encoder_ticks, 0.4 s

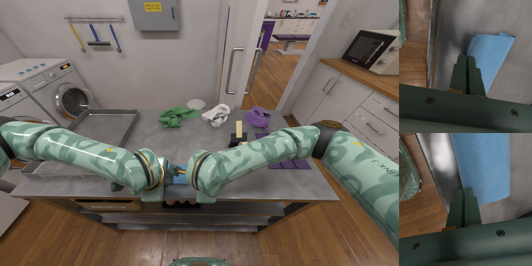R joints 85 15 -95 126 97 -119 61, 358 -15 38, 31 1 -95, 95 -1 31, 2. L joints 93 36 -104 139 89 -105 50, 361 118 39, 31 -1 -95, 95 1 31, 2. Torso joints 299. Base. Head 0 45. Camera 163 1 477, 71 0 -71, 0 -100 0
3013,2221,962,3485,3153,692,2746,2,3102,2458,868,3629,3062,852,2612,2,299,0,0,2048,2048,2560

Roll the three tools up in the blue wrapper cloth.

2995,2215,933,3489,3112,686,2765,0,3076,2449,841,3634,3011,836,2645,0,299,0,0,2048,2047,2560
